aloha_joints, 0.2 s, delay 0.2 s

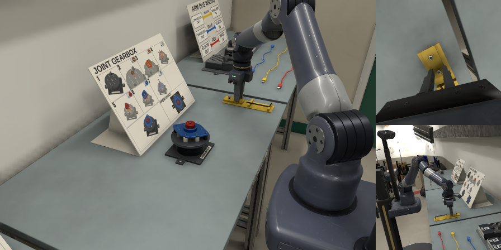R joints 51 55 61 0 63 -41, 418 -446 28, 0 -1 -100, -18 -98 1, 22. Torso joints 489. Base. Camera 114 700 584, 36 -78 -51, -91 -42 0
[0.893, 0.961, 1.067, -0.004, 1.108, -0.709, 0.20, 0.489, 0.000, 0.000, 0.000]

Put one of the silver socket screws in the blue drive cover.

[0.895, 0.964, 1.064, -0.005, 1.107, -0.710, 0.00, 0.489, 0.000, 0.000, 0.000]
